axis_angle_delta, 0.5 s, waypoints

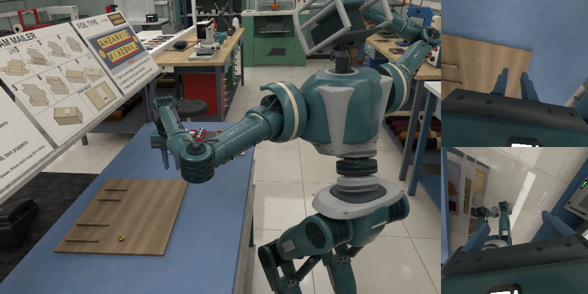R 312 -310 322, 0 0 -100, 0 -100 0, 110. L 246 501 85, -1 0 -100, -56 -83 0, 27. Base. Camera -787 800 646, 82 -38 -43, -44 -90 -5

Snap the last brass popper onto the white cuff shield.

right position: 0.0 0.0 0.0
left position: -13.2 16.0 0.0; rotation: 0.26 0.96 0.00 0.5
base: 0.0 0.0 0.0
